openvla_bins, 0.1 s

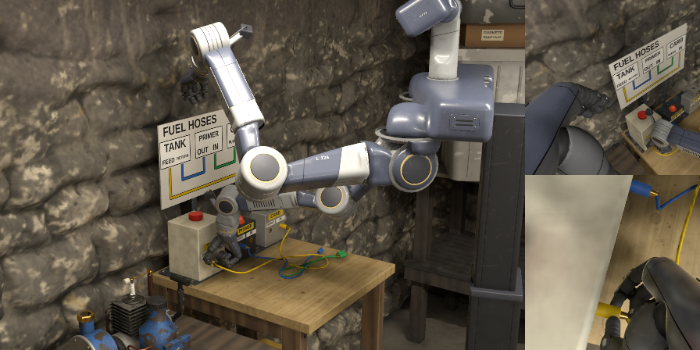R -151 265 2171, -58 80 11, 59 33 74, 1, tips 16 35 105, 18 58 108, 6 45 62, -10 43 56, -22 42 51. L -109 -167 1745, 26 75 61, 58 38 -72, 96, tips 15 12 123, 21 -106 124, 4 -106 125, -13 -107 122, -28 -104 102. Base. Camera 907, 0 -96 -28

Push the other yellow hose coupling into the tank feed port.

128 128 128 128 128 128 0 128 128 128 128 128 128 128 128 128 128 128 128 128 128 128 128 128 128 128 128 128 255 128 128 128 128 128 128 128 128 128 128 128 128 128 128 128 128 128 128
